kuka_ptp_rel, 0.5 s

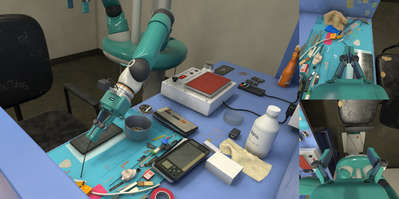R joints -40 52 44 -15 97 40, 499 84 1102, 0 0 -100, 0 -100 0, 96. L joints 30 61 46 34 19 117, 762 514 865, 80 5 -60, 7 -100 0, 0. Torso joints 513. Camera 1037 916 1277, -67 -53 -52, -65 75 8

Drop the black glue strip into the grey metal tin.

R: PTP_REL {A1 -0.02, A2 0.06, A3 -0.10, A4 -0.01, A5 0.05, A6 0.01}
L: PTP_REL {A1 -2.07, A2 -9.94, A3 1.39, A4 -26.59, A5 15.00, A6 26.43}
L: GRIP(0.1)
